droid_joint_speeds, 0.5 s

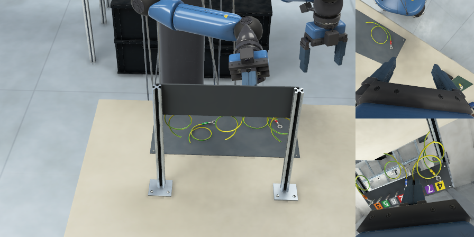R joints -41 4 91 -76 -63 90, 578 -43 1055, 92 -35 -18, 38 90 20, 5. L joints 3 -1 118 0 -113 -4, 424 237 982, 7 1 -100, 0 100 1, 94. Torso joints 794. Camera 1591 -523 1935, -73 21 -65, 30 96 -2

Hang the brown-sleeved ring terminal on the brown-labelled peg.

[0.08, 0.05, -0.07, 0.01, 0.08, 0.00, 1.00, 0.00, 0.00, 0.00, 0.00, 0.00, 0.00, 0.00, 0.000]
